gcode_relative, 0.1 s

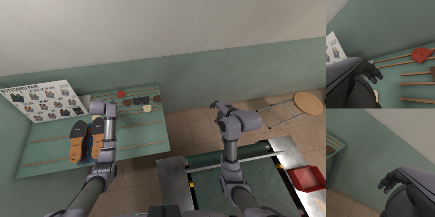R 430 -310 1057, 0 0 -100, 100 0 0, 71, tips 15 4 125, 24 89 125, 5 89 125, -11 40 66, -27 38 59. L 541 397 928, -2 1 -100, -74 -67 1, 78, tips 15 0 124, 25 -93 125, 5 -94 125, -11 -40 66, -27 -37 60. Base. Camera 218 -2 1652, 39 -2 -92, -4 -100 0

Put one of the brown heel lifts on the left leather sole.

T2 G91 G1 X18.3 Y-19.4 Z-7.7 A-0.2 B0.0 C-6.6 S77.9
